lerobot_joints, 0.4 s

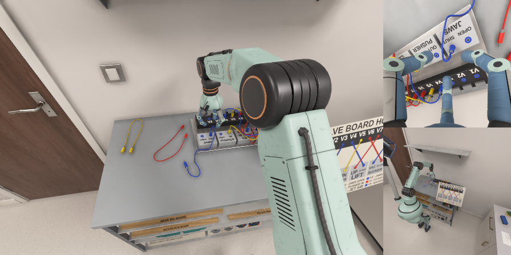R joints -8 36 71 -7 72 -22, 556 56 999, -11 -11 -99, 83 53 -15, 51, tips 0 -33 146, 29 17 147, -28 17 146. Torso joints 274. Base. Camera 52 202 1523, 67 -7 -74, -10 -99 0
{"j1.pos": -8.2, "j2.pos": 36.2, "j3.pos": 71.3, "j4.pos": -7.0, "j5.pos": 72.0, "j6.pos": -21.9, "grip.pos": 36, "thumb_x.pos": 0.0, "thumb_y.pos": -33.4, "thumb_z.pos": 146.5, "index_x.pos": 29.1, "index_y.pos": 17.0, "index_z.pos": 146.8, "middle_x.pos": -28.5, "middle_y.pos": 16.6, "middle_z.pos": 146.4, "t1.pos": 273.7, "forward.pos": 0.0, "left.pos": 0.0, "turn_left.pos": 0.0}

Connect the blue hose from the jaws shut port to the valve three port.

{"j1.pos": -7.1, "j2.pos": 33.0, "j3.pos": 74.2, "j4.pos": -4.2, "j5.pos": 69.1, "j6.pos": -52.8, "grip.pos": 36, "thumb_x.pos": 0.0, "thumb_y.pos": -33.4, "thumb_z.pos": 146.5, "index_x.pos": 28.9, "index_y.pos": 17.0, "index_z.pos": 146.8, "middle_x.pos": -29.1, "middle_y.pos": 17.4, "middle_z.pos": 146.4, "t1.pos": 273.7, "forward.pos": 0.0, "left.pos": 0.0, "turn_left.pos": 0.0}
